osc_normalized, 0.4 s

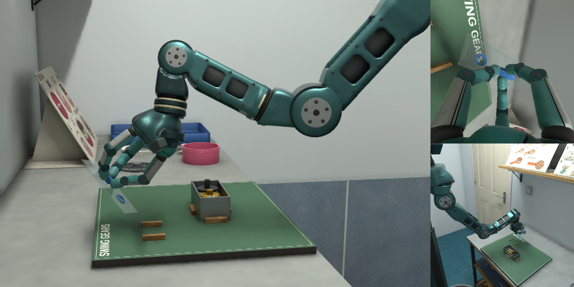R 604 246 117, 64 31 -70, 75 -5 66, 11, tips 0 -13 152, 13 7 152, -11 7 152. Base. Camera 8 1067 373, 42 -89 -19, -90 -43 0

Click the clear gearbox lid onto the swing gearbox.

[0.004, -0.095, 0.085, -0.484, -0.376, 0.537, 1.00, 0.000, 0.000, 0.000, 0.000, 0.000, 0.000, 0.000, 0.000, 0.000, 0.000, 0.000, 0.000]
